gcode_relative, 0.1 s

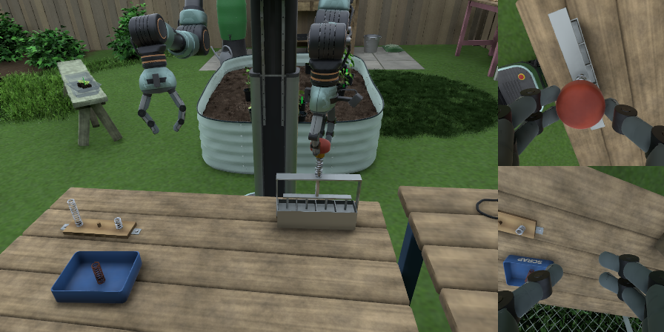R 586 -200 268, 24 12 -96, -39 92 2, 36, tips 0 -27 146, 12 26 146, -12 26 146. L 597 194 243, 0 0 -100, 96 -29 0, 40, tips 0 29 145, 12 -28 146, -12 -27 146. Base. Camera 1347 177 618, -84 -18 -50, -18 98 -4

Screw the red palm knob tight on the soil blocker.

T1 G91 G1 X0.0 Y0.0 Z0.0 A0.0 B0.0 C0.0 S36.1
T2 G91 G1 X0.0 Y0.0 Z0.0 A0.0 B0.0 C-10.6 S22.9
T2 M100 (thumb) 0.0 -2.2 -1.2
T2 M100 (index) 0.0 1.9 -0.9
T2 M100 (middle) 0.0 1.6 -0.6
